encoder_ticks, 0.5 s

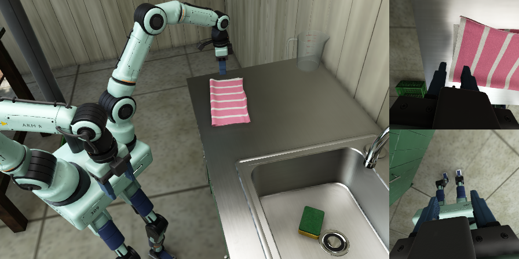R joints -32 1 0 111 -20 74 38, 275 -90 1090, 0 2 -100, -1 -100 -2, 59. L joints 78 14 9 83 -5 62 -33, 117 644 972, 0 1 -100, 58 -81 -1, 29. Torso joints 330. Camera 792 -337 1733, -50 54 -68, 80 59 -12
1687,2059,2050,3315,1823,2895,2481,59,2938,2203,2153,2994,1988,2759,1668,29,330

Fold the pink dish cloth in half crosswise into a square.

1692,2052,2046,3314,1817,2906,2463,59,2939,2206,2151,2989,1995,2767,1676,29,330
